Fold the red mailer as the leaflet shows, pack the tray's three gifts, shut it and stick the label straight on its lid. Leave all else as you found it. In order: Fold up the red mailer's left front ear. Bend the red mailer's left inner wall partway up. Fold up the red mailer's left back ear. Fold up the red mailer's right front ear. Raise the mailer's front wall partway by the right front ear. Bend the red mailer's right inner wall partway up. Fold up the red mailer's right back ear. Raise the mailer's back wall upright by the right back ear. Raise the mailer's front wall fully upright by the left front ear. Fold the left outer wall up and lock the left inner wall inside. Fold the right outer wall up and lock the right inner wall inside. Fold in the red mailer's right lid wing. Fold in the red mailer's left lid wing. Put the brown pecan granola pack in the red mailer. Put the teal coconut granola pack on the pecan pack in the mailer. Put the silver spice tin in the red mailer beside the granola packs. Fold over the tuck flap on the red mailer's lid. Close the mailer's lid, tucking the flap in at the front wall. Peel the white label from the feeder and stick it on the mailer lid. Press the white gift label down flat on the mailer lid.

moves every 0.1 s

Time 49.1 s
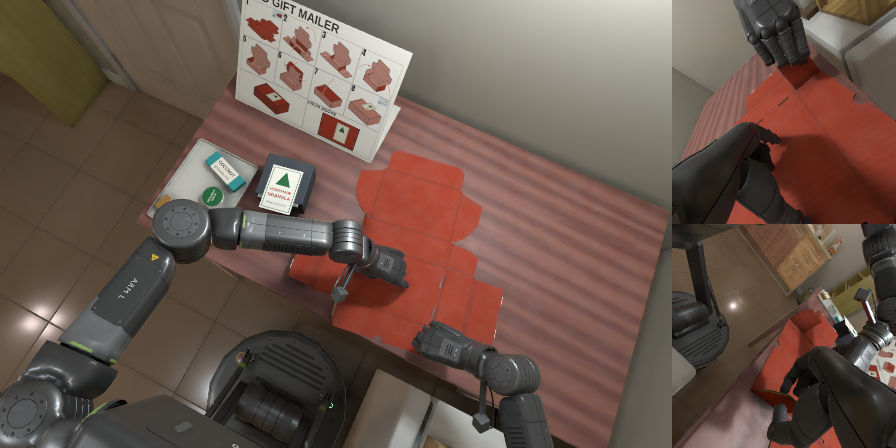C574 R549735248505599516405500532007t517525606i519551608m507543574r490540566l479539559e572673161 L525743287501600504405500532072t515512622i515394624m506457574r490460566l479461560e427676297

Rt500505500
Rt500505500
Rt500505500
Rt500505500
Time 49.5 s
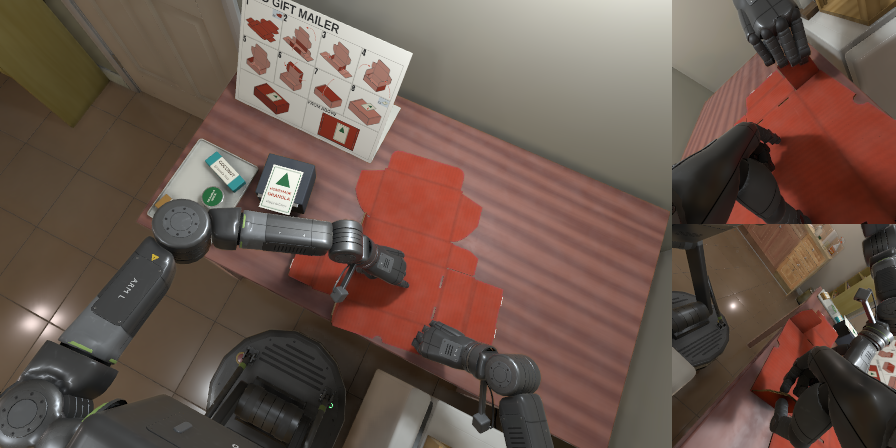C574 R549735248505599516405500532001t517530606i519551608m507543574r490540566l479539559e572673161 L525743287501600504405500532072t515512622i515394624m506457574r490460566l479461560e427676297

R500500502t500505500
Rt500505500
Rt500502499i500499499
Rt501510495i502491494m500500498r500501499l500500499 Li500503501
Rt502518489i504484488m500500497r500500497l500500497
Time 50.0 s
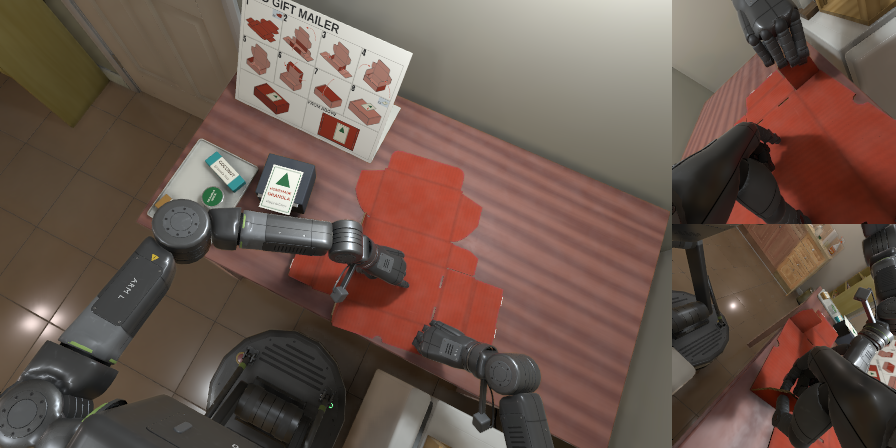C574 R549735249505598516405500532000t518535606i520550607m507543573r490540565l479539559e572673161 L525743287501600504405500532072t515512622i515394624m506457574r490460566l479461560e427676297

Rt503523485i505481484m500500497
Ri505481484m500500497r500500497l501501497
Rt503524484i505480483m500500497r500500497
Rm500500497l501501498 L497508500
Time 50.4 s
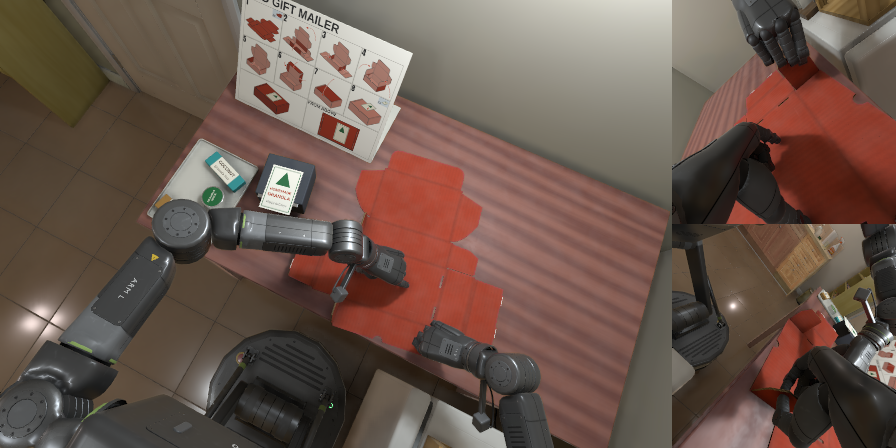C574 R548735249505598516405500532000t518536606i520550607m507544570r490540561l479540555e572674161 L525743287501600504405500532072t515512622i515394623m506457574r490460566l479461560e427676297

Ri505479482m500500497r500501497l500500498 L497502500
L497496499499500501500i501504502
Rm500500497r500501497l500500498 L492493493497500501500
L486493486495500501500t501500500
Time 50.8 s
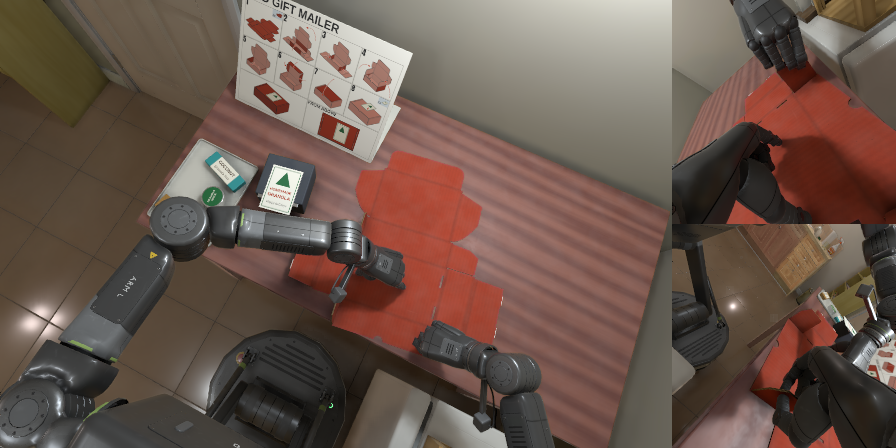C574 R549735249505599516405500532000t518536606i520550607m507544566r490541558l479540553e572673161 L523742285499600501405499532066t517509623i516399625m506457574r490460566l479461560e426675298

R499500501500500499500m500500497r500501498l500501498 L480493479493500501500t499503500i500498499
L477494474491500502500i499495498e483497507
L479498474
R499500500m500501499r500501499l500501499 L485502478497500501500t499501500
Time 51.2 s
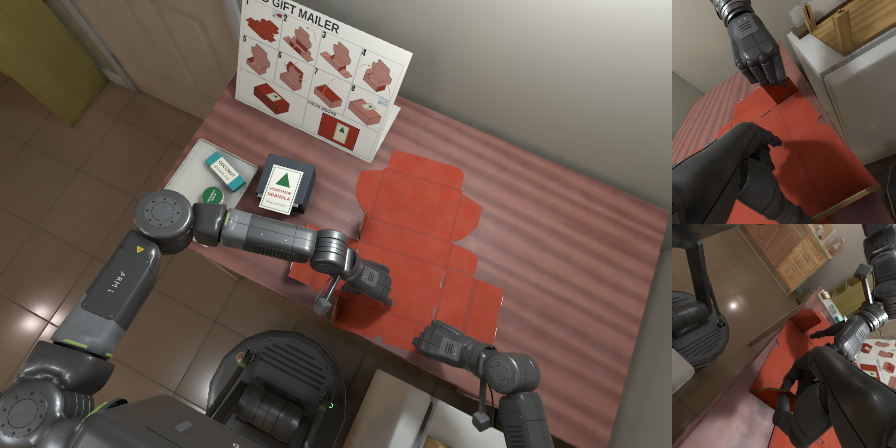C574 R549735249506598516405500532000t518536607i520550608m507544564r490542557l478541551e572674161 L514741275498600492405500532069t516512623i515398625m506457574r490460566l479461560e419674301

R497499499 L490502486499501500500
R493499498500502500500 L491500495499502500500
R487498497500503500500 L489499500500503500500
R482498495500503500500 L486499500500504500500
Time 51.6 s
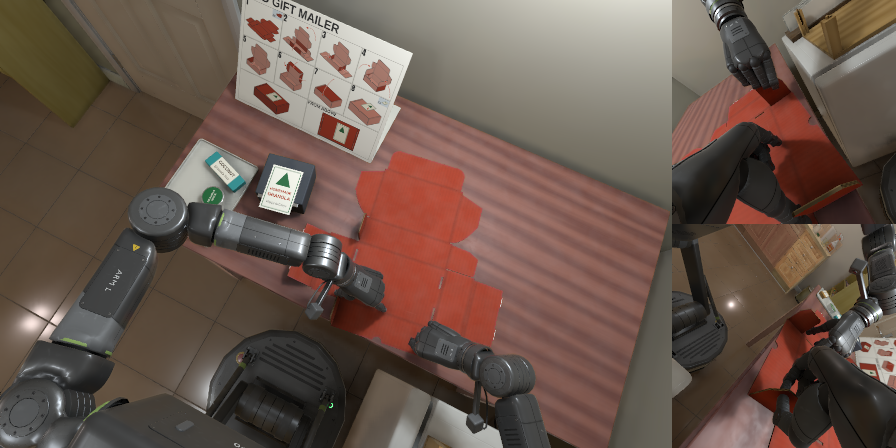C574 R546735248506598516406500534000t517536607i520549608m507545563r490542556l478542550e572673160 L511741273497600492406500534070t515513623i515398625m506457574r490460566l479461560e416675302

R479498494500504500500 L484499499500504500500
R479499494500505500500 L483499500500504500500
R479499495500504500500 L483499501500505500500
R478499495500504500500 L483500501500505500500
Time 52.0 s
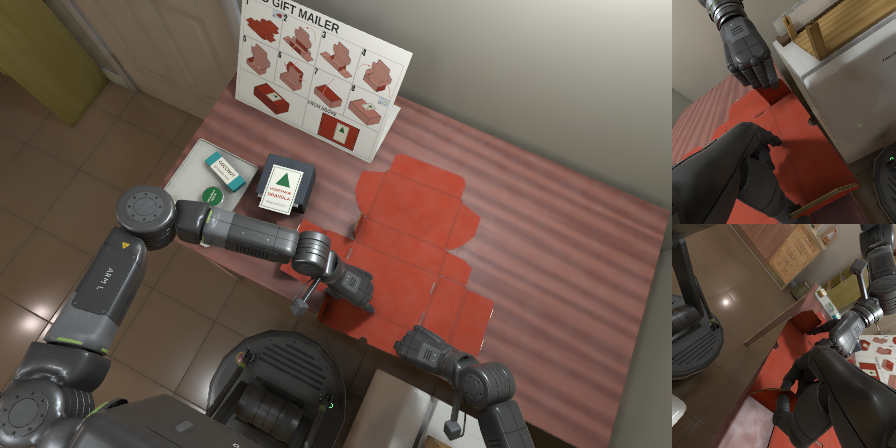C574 R537735246507598516408500540000t518536607i520549608m507545563r490542556l478542550e571672158 L504741273497600492409500541070t515512623i515398625m506457574r490460566l479461560e411675303

R480499496500504500500 L485500500500504500500
R483499497500504500500 L487499500500503500500
R488500497 L490499499500503500500
R492500498500501500500 L494499501
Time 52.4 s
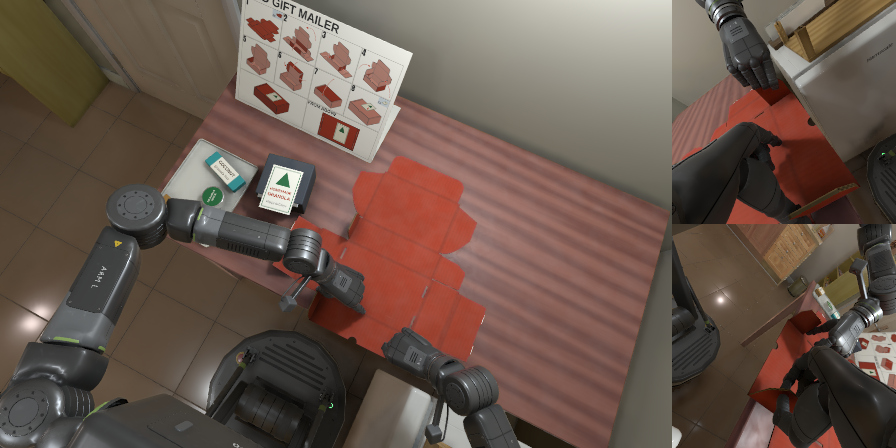C574 R532735245508598516410500544000t517536607i520549608m507545563r490542556l478542550e571672157 L500741273497600492411500545070t515513623i515398625m506457574r490460566l479461560e406675304

R495500499 L502498507501501500500
R497500499 L509496514503500499500e508494500
L517496520506500498500
L522497524507500497500
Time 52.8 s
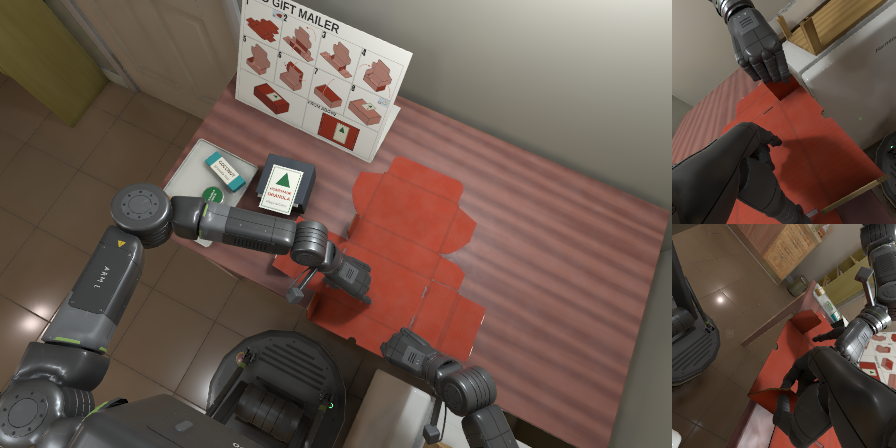C574 R531735245508598515411500545000t517536607i520550608m507545563r490542556l478542550e571672157 L503740279498600497411499545070t515513623i515398625m506457574r490460566l479461560e409674304

L523498521506500498500
L518499516505500498500
L510499509
L503500504
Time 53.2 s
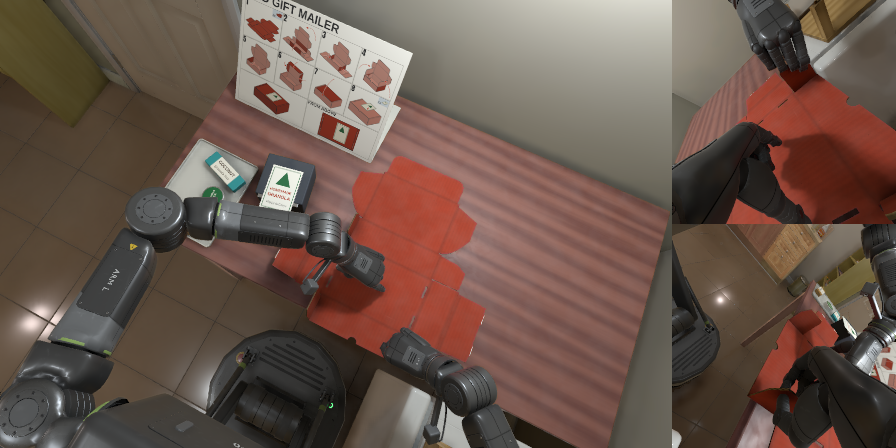C574 R531735245508598515411500545000t517536607i520550608m507545563r490542556l478542550e571672157 L512740286500600503411499545070t515513623i515398625m506457574r490460566l479461560e415675302

hold
L498499499
hold
hold
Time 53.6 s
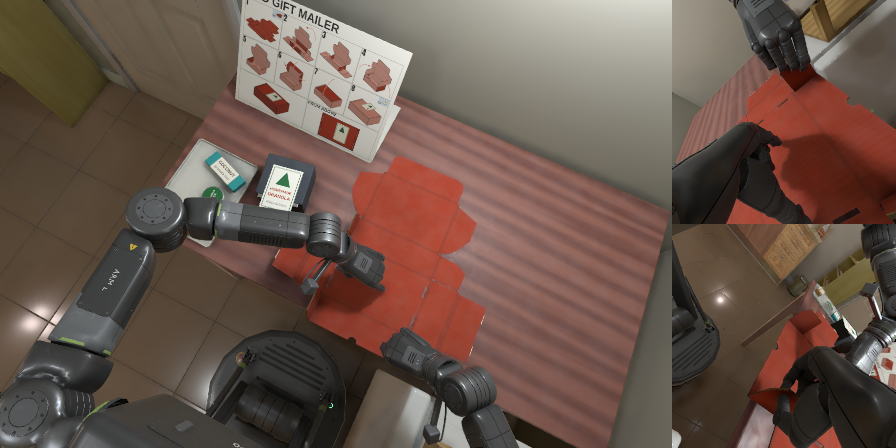C574 R531735245508598515410500545000t517536607i520550608m507545563r490542556l478542550e571672157 L512740286500600503411499545070t515513623i515398625m506457574r490460566l479461560e415675302

L503502499
Rt503518489i504483486 L506506499500499500500
Rt501507497i501493496 L505507498
Rt500499500i500501500 L501507499
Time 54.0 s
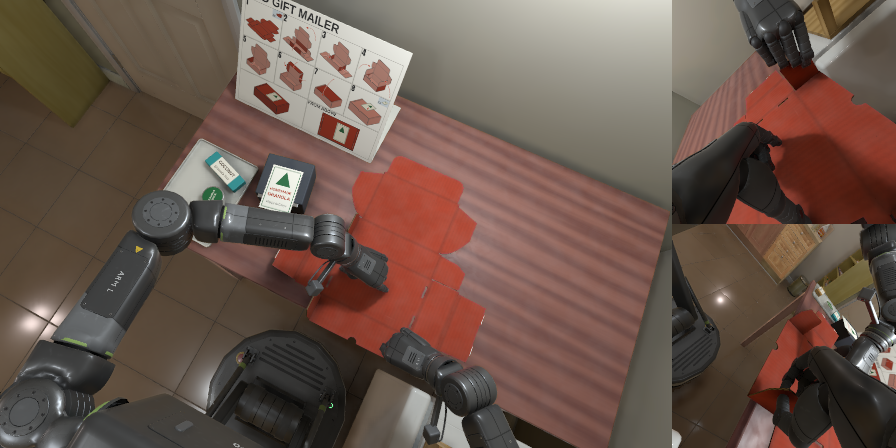C574 R531735245508598515410500545000t517536607i520549608m507545563r490542556l478542550e571672157 L514742286500600503410499545070t515513623i515398625m506457574r490460566l479461560e418676301

R498500498500500501500t500498500 L499508500i500496499
R498500496499500504500t500498500i499502501 L498510500501500500500i500495498
R498501489499500509500t500498500i499502501 L498510500i500495498
R497502482499500514500t500495500i499507500m500500502r500499502l500499501 Li500495498
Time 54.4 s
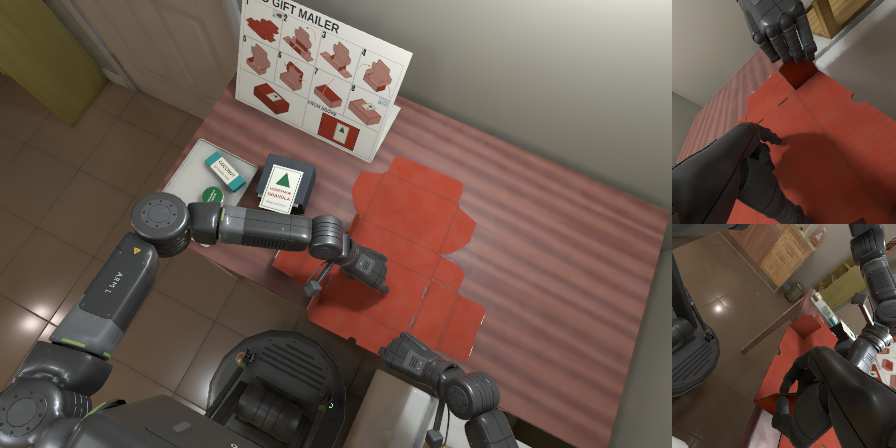C574 R529736241499599514411493544001t517533607i519552609m507545563r490542556l478542550e571671156 L514743286503600504411501545071t515513623i515396624m506457574r490460566l479461560e417677301

R492505480499501516500t500491500i498514499m500499505r500497503l501497503
R488506484499501516500t500489500i498517499m500498507r500499506l500499504 Li501495498
R486506493500501514500t499487502i498517499m499499507r500499504l501499503 Lt501499500
R486505502500500511500t498491501m499500505r500500503l501499505 Li501494498
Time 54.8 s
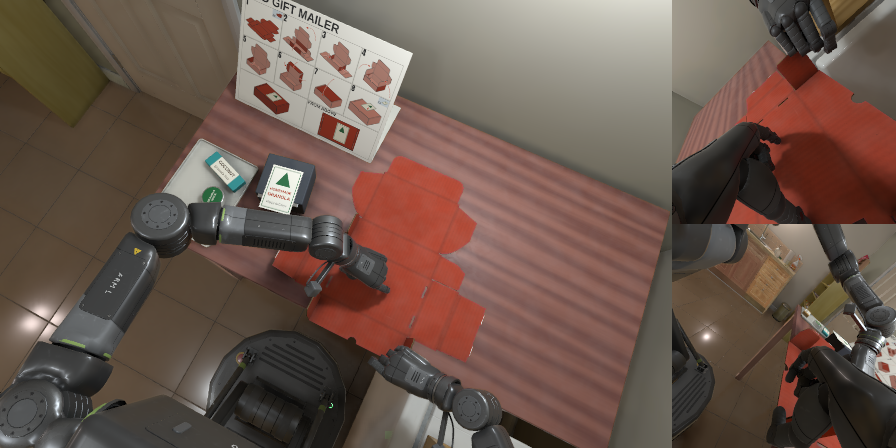C574 R524738236478597514415474546024t516519608i517573608m506543571r490540561l478540555e570669151 L514743286502600504410500545073t515513622i515395623m506457574r490460566l479461560e417677301

R489504507501500508500t498497499m500501503r500500502l501499504 Lt501498501
R494501510501500506500t500501498r500500502l500500503e501507508
R498495512501500503500m500500501r500500502e502502508
R501490514t501501500r500500502l500500501e502501508 Li501498499
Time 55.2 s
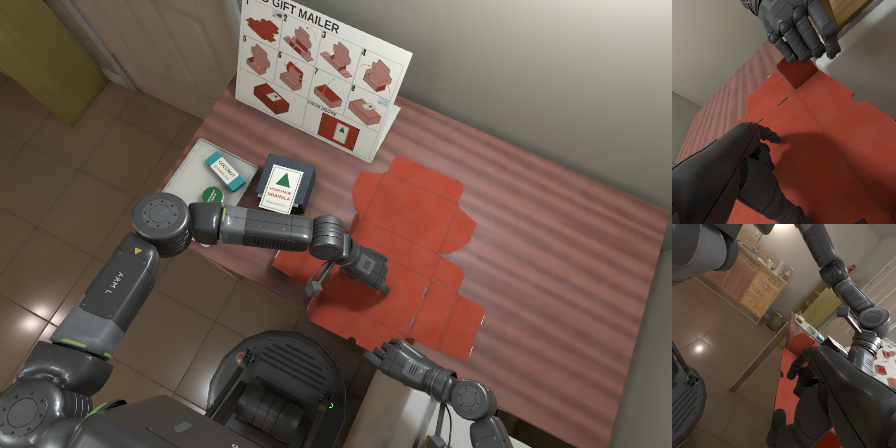C574 R521738239472595515417468545026t516518606i516575608m506544574r490540564l479539558e570672154 L514743286502600504410500544073t515513623i515394623m506457574r490460566l479461560e418677301

R503485515r500500502e501503507 Li501500500
R505480517e502501508 Lt500497501i500501501
R508479520l500500501 Li500503501
R511480525 Li500504501
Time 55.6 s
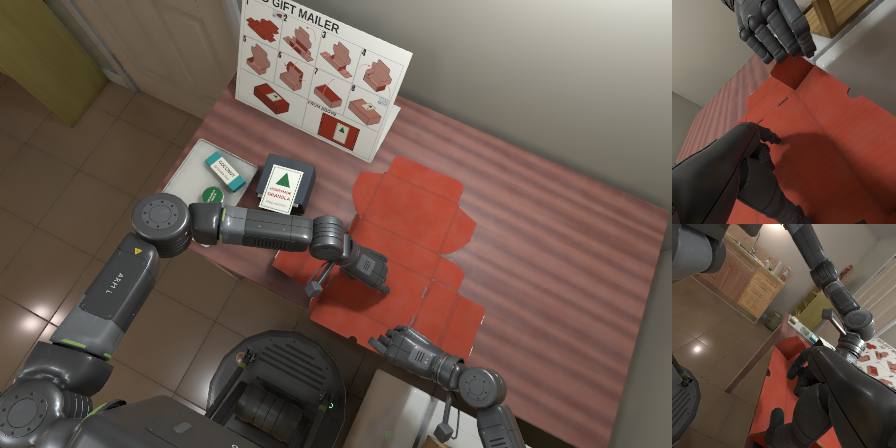C574 R523731246471595515417468545026t518518607i516575608m506543574r490540566l479539559e571673158 L514743286502600504410500545073t515513623i515395624m506457574r490460566l479461560e418677301

R513484530 Lt501496501i501505501
R516489535t495500499 Li501506502
R517498537 Li502507502
R517506537t493499500 Lt502495502i502509503
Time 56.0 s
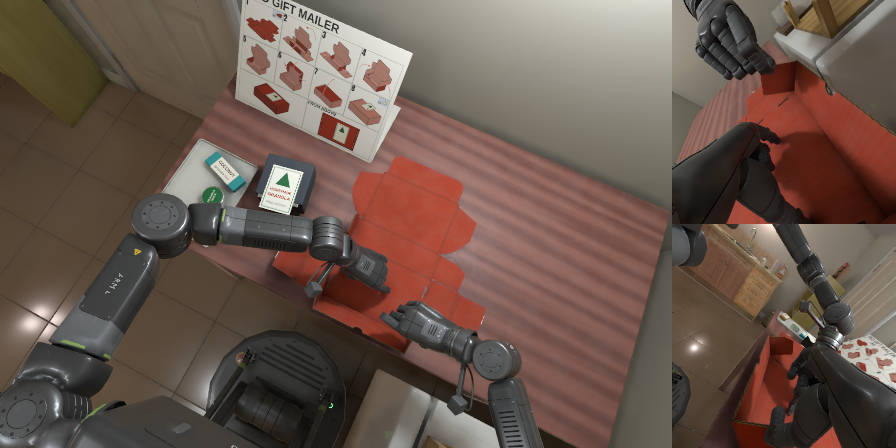C574 R529725258472595515417468546025t519519606i516576608m506543574r490540566l478539560e572677167 L514743286503600504410501544073t514514622i515395623m506457574r490460566l479461560e418677301

R516513533 Li502510503
R512516527 Lt502494502i502512503
R508514517t499498501 Li501512503
R503508508t500497501 Lt501493502i501513503
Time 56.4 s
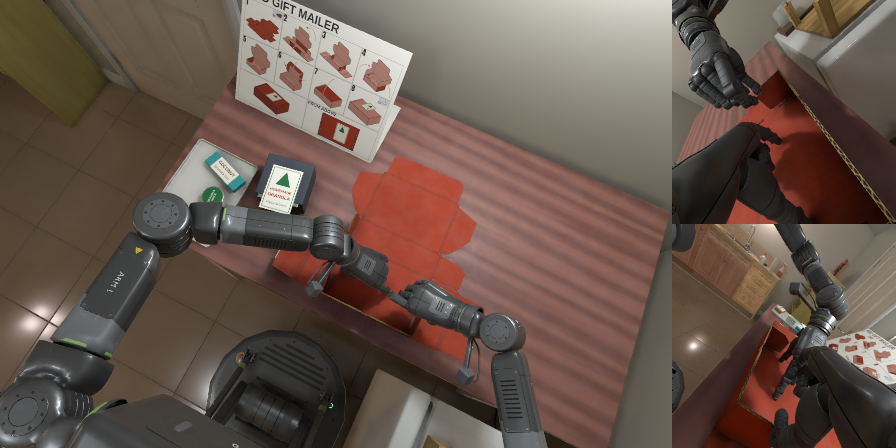C574 R535730269472595515417468545025t513519606i516576608m506543574r490540566l478539560e570682178 L515743286503600503410501545073t516515622i516396624m506457574r490460566l479461560e418677301

R499494500
R499482496 Lt500492502
R511477495500502499500t502499500 Lt500491502i501512503
R525479494499504498500t502500500e505483490
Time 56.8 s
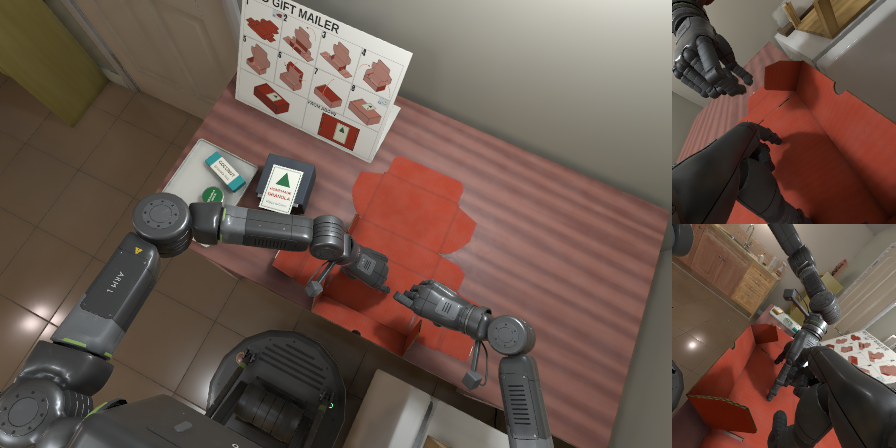C574 R537724268473595516417469546027t514517607i516576608m506543574r490540566l478539560e571680176 L515743286503600503410501545073t515514622i516396624m506457574r490460566l479461560e418677301

R538487490498506497500t502501500 Lt500490503
R547497486497508497500 Lt500491502
R549511483497508496500 Lt500492502
R547521482497508496500 Lt500494501
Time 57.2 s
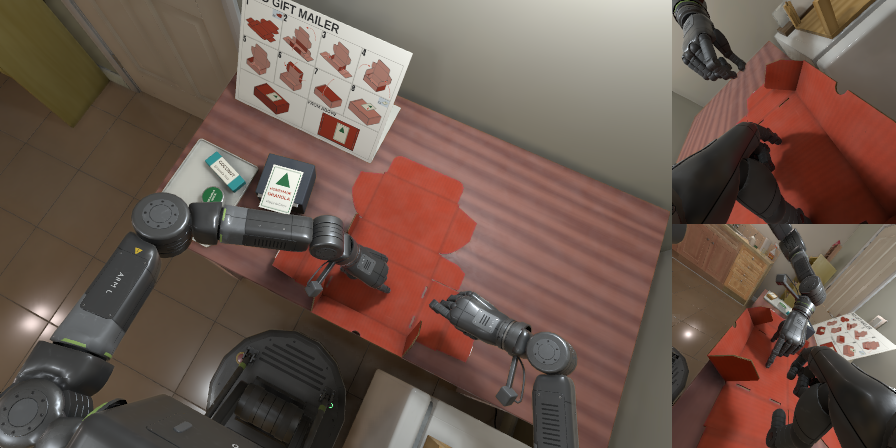C574 R555723262479597515421474555026t516518607i516576608m506543574r490540566l478539560e572675170 L515743286503600503410501544072t515514622i516396624m506457574r490460566l479461560e417677301

R541531484497508496500
R536538486497507496500 Li500513503
R529538488497506496500
R522530491498505496500 Lt499495501
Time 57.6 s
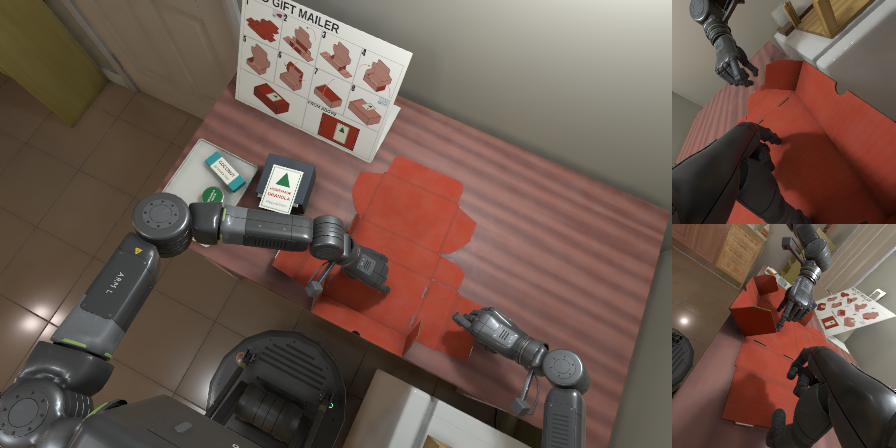C574 R571737255485598513426480564026t516518607i516576608m506543574r490540566l478539560e572678167 L514743286503600504410501545072t515513622i515396624m506457574r490460566l479461560e417677301

R512517495
R504505499499501499500
hold
R499499501
